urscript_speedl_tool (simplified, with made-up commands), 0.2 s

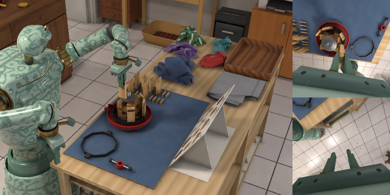R -327 1004 1051, 1 100 1, 71 0 -70, 34. L -104 1022 1581, 1 100 2, -52 2 -85, 13. Base. Camera 1297, 1 57 82, 100 -1 0

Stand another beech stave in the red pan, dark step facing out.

right: speedl(in_tool([0.000, 0.000, 0.000, 0.00, 0.00, 0.00]), a=5)
right: rq_move(176)
left: speedl(in_tool([-0.002, 0.048, 0.250, 0.00, 0.01, -0.24]), a=5)
left: rq_move(255)
set_base([0.000, 0.000, 0.00])
